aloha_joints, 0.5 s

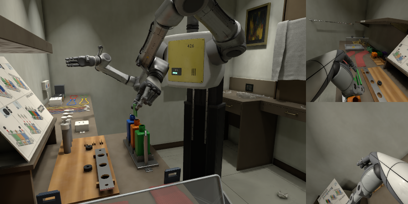R joints -28 45 55 113 -79 43 -123, 411 -560 375, 76 65 -3, 65 -76 -9, 104, tips 9 -10 133, 25 112 135, 7 113 135, -11 113 131. L joints 110 26 -107 123 -123 99 17, 528 46 201, 61 -24 -76, -47 -88 -10, 30, tips 13 -17 134, 16 -79 135, 7 -48 68, -12 -47 60. Torso joints 724. Base. Camera 1033 572 361, -74 -65 -20, -66 75 -1
[1.924, 0.448, -1.864, 2.145, -2.138, 1.722, 0.299, 0.29, 0.013, -0.017, 0.134, 0.016, -0.079, 0.135, 0.007, -0.048, 0.068, -0.012, -0.047, 0.060, -0.485, 0.783, 0.958, 1.980, -1.385, 0.754, -2.144, 1.00, 0.009, -0.010, 0.133, 0.025, 0.112, 0.135, 0.007, 0.113, 0.135, -0.011, 0.113, 0.131, 0.724, 0.000, 0.000, 0.000]

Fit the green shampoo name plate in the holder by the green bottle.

[1.769, 0.413, -2.024, 2.199, -2.308, 1.777, 0.439, 0.15, 0.014, -0.027, 0.133, 0.017, -0.070, 0.134, 0.007, -0.048, 0.068, -0.012, -0.047, 0.060, -0.485, 0.784, 0.958, 1.978, -1.384, 0.755, -2.143, 1.00, 0.009, -0.010, 0.133, 0.025, 0.112, 0.135, 0.007, 0.113, 0.135, -0.011, 0.113, 0.131, 0.723, 0.000, 0.000, 0.000]
